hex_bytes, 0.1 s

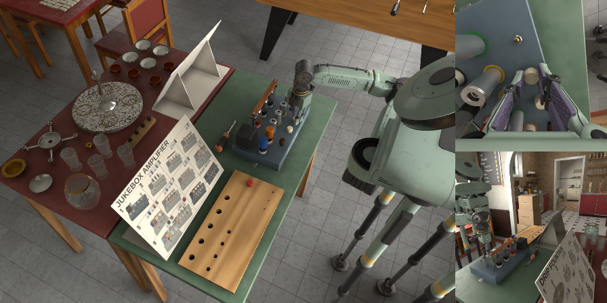R 265 1129 1040, 0 100 0, 68 0 -73, 23. Base. Camera 1189, -1 79 61, 100 2 0

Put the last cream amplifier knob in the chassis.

8017FD7FA805805802B3A800800800
